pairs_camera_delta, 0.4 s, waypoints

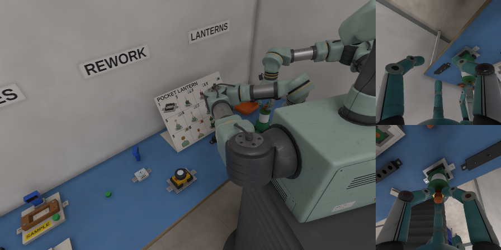R 393 -99 953, 10 79 61, 92 15 -35, 20, tips 0 -17 146, 13 9 146, -19 11 146. L 449 -12 817, 35 48 80, -91 36 18, 64, tips 0 40 147, 35 -20 147, -35 -20 146. Base. Camera 717, -10 -77 -63

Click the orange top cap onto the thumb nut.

R: position x=+0 y=-2 z=-2 rotation rx=+0.1 ry=+0.0 rz=+0.0 grip=+9 thumb thumb_x=+0 thumb_y=-5 thumb_z=+1 index index_x=+6 index_y=+2 index_z=+1 middle middle_x=-1 middle_y=+1 middle_z=+0 | L: position x=+0 y=+0 z=-1 rotation rx=+0.1 ry=+0.0 rz=+0.0 grip=+1 thumb thumb_x=+0 thumb_y=+0 thumb_z=+0 index index_x=+0 index_y=+0 index_z=+0 middle middle_x=+0 middle_y=+0 middle_z=+0 | base forward=+0 left=+0 turn_left=+0.0
